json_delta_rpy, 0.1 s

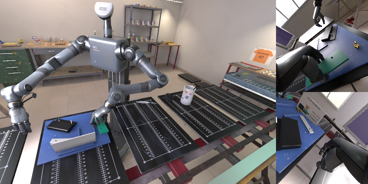R 688 -114 43, 0 -1 -100, 50 86 -1, 22, tips 17 27 124, 25 66 124, 6 66 125, -13 40 67. L 449 208 46, 1 -1 -100, -84 55 -2, 45, tips 16 -14 124, 26 -75 124, 6 -75 125, -13 -42 57. Base. Camera 919 651 648, -80 -33 -50, -42 90 8

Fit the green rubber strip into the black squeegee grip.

{"right": {"position": {"x": 0.3, "y": -0.4, "z": 0.2}}, "left": {"position": {"x": 5.7, "y": -17.9, "z": 2.5}, "rotation": {"roll": 0.0, "pitch": 0.1, "yaw": 3.6}, "grip": 0.31}}
